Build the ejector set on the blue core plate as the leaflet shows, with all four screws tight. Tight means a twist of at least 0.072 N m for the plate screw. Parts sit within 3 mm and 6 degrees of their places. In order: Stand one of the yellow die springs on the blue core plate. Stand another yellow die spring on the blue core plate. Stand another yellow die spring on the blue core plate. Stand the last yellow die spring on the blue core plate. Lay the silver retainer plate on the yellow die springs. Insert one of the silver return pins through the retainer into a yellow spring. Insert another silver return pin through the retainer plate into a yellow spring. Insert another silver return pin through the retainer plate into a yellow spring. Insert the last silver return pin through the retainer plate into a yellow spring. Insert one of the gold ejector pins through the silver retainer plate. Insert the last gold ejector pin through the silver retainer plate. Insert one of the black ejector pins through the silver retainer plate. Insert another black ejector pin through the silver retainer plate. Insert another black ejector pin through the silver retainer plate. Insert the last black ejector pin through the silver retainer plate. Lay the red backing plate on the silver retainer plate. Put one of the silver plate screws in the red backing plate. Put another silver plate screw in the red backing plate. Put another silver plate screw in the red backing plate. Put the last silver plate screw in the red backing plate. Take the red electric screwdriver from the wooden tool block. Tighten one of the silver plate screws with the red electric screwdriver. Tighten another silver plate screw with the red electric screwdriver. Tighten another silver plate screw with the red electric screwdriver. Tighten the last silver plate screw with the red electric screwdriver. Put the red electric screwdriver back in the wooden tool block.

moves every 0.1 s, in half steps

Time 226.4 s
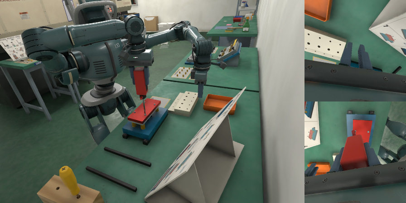C531 R486576409500600502402500521042e413525390 L550604425500600500469500405016e542544500

hold
hold
hold
hold
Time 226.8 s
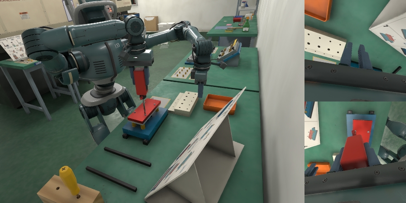C531 R486576409500600502402500521042e413525390 L550604425500600500469500405016e542544500

hold
hold
R500514500
hold
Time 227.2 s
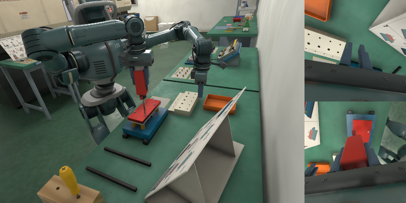C531 R486576409500600502402500521042e413525390 L550604425500600500469500405016e542544500

hold
hold
hold
hold
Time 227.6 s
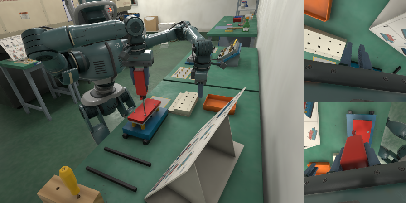C531 R486576409500600502402500521042e413525390 L550604425500600500469500405016e542544500

hold
hold
R500512497
hold
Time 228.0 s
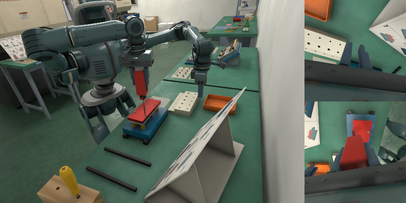C531 R486576409500600502402500521042e413525389 L550604425500600500469500405016e542544500

hold
R501512499
hold
hold
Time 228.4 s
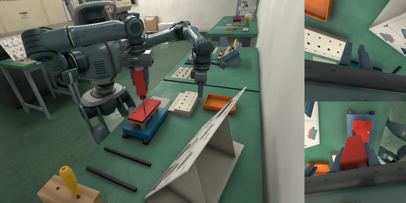C531 R486576409501600502402500520042e413525389 L550604425500600500469500405016e542544500

hold
hold
hold
hold
R501510499500502500500
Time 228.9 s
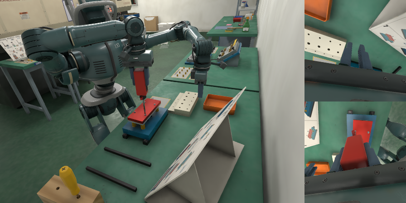C531 R486576409500600502402500519042e413525389 L550604425500600500469500405016e542544500

R501506499500498500500
R501504499500496500500
R501498499500496500500
R499482499500496500500
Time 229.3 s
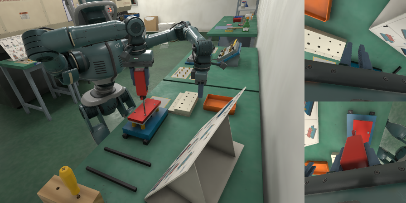C531 R486576409500600502401500516042e413526389 L551604425500600500469500405016e542544500

R496464496
R486460485
R474472472499502499500
R459486456500504500500e454496486
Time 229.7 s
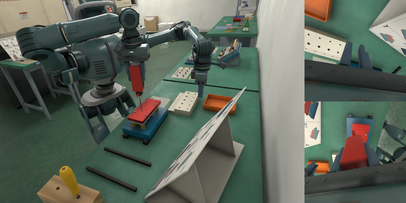C531 R482570404501600502401500517042e410524389 L551604425500600500469500405016e542544500

R446496441500506500500e443502479
R437500433500506500500e434512476
R433502425500506500500e430516478
R431502422500506500500e430518480
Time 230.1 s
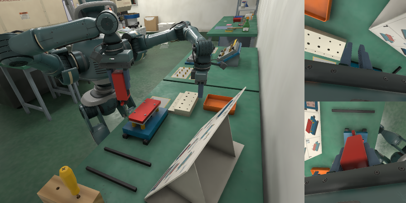C531 R468570388501600502402500521042e396526384 L551604425500600500469500405016e542544500

R431500422500506500500e434518485
R429500424500506500500e438520489
R431500425500506500500e441520492
R432502424500506500500e446520495
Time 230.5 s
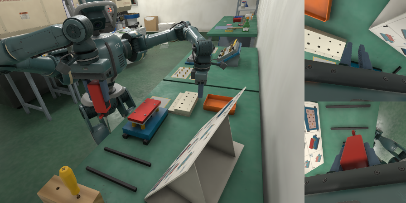C531 R452571371501600502403500526042e381531381 L551604425500600500469500405016e542544500

R431502422500506500500e451518497
R432500424500506500500
R432500424499506501500
R432502424500506500500
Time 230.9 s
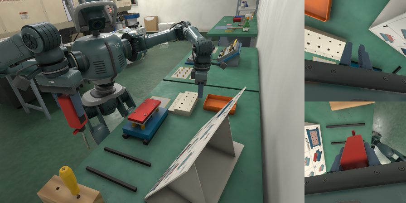C531 R437571353501600502405500530042e371535380 L551604425500600500469500405016e542544500

R431502425500508500500
R433502428500506500500
R438502430500506500500e486506502
R446508436500506500500e491504503
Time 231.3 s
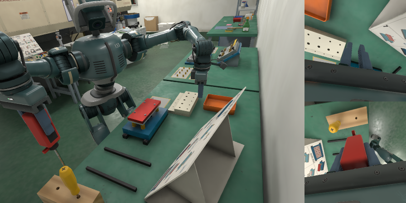C531 R422572337501600502407500535042e366538380 L550604425500600500469500405016e542544500

R455518449497504500500e492508500
R470534465
R484542480500502500500
R496534493
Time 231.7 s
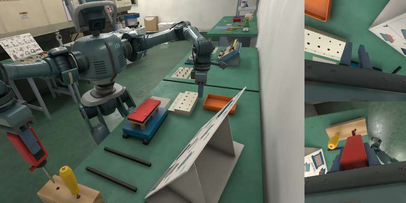C531 R416580330501600502407500537042e363542380 L550604425500600500469500405016e542544500

R500522500
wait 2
R500498500
hold
R500500500
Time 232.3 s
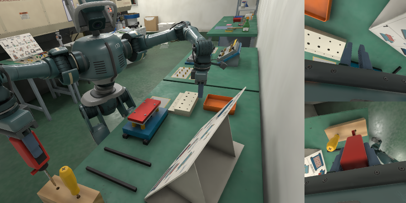C531 R416583330501600502407500537042e363543380 L551604425500600500469500405016e542544500

R500506500
R500514500
R500516500
R500516500
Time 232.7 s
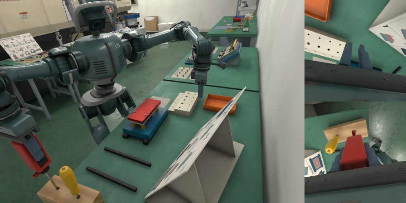C531 R416586330501600502407500537042e362544380 L550604425500600500469500405016e542544500

R500518500
R499524501
R499534501
R500544500
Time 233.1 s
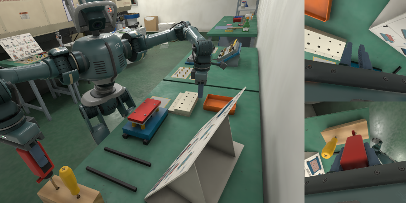C531 R416593330501600502407500537042e361546380 L550604425500600500469500405016e542544500

R501544499
R500538500
R500528500
R500518500
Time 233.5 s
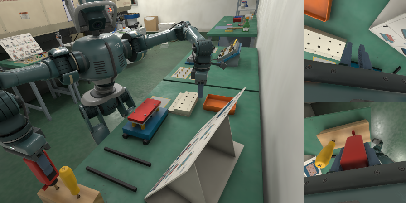C531 R416601330501600502407500537042e360550379 L550604425500600500469500405016e542544500

R499508499
hold
hold
R500500500499500501518
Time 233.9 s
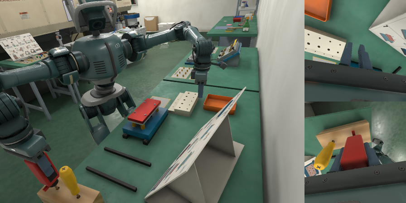C531 R416602330501600502407500537042e360550379 L551604425500600500469500405016e542544500

hold
hold
R500500500
R500496500
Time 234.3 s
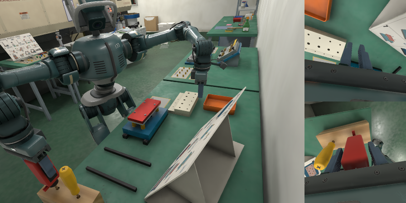C531 R416602330501600502407500537060e360550379 L551604425500600500469500405016e542544500

R500484500
R500466500
R500440500e504476504
R500420503e510466505
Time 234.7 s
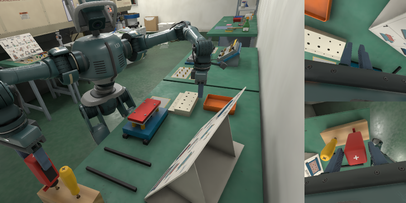C531 R416591330501600502407500537060e361547379 L550604425500600500469500405016e542544500

R503422509
R506436516
R514460539
R524482565
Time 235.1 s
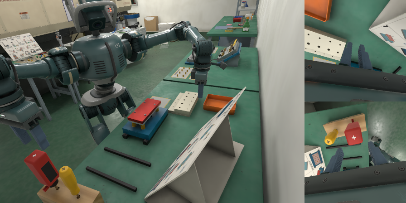C531 R419580337501600502407500537060e361542380 L551604425500600500469500405016e542544500

R531494580
R532500585
R530500579
R526500569501500501500e494490505
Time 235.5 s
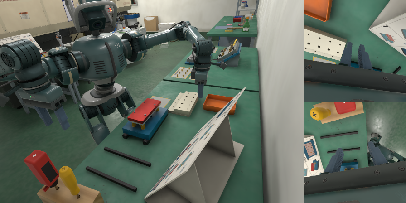C531 R425579354501600501407500537060e358543382 L551604425500600500469500405016e542544500

R519502550
R514502533
R508500514
hold
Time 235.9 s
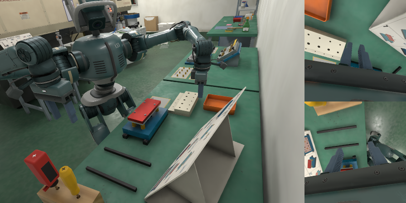C531 R428579360500600502407500537060e358541382 L550604425500600500469500405016e542544500

R500500500
hold
hold
hold
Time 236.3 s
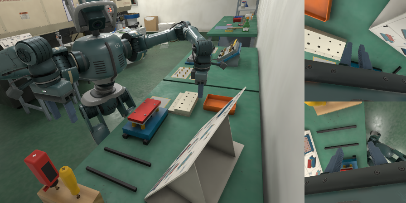C531 R428579360501600502407500537060e358541382 L550604425500600500469500405016e542544500

hold
hold
hold
hold
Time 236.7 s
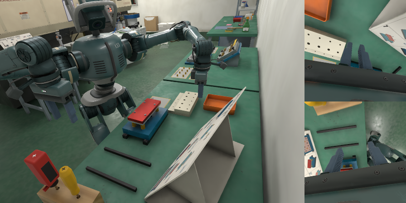C531 R428579360501600502407500537060e358541382 L550604425500600500469500405016e542544500

done
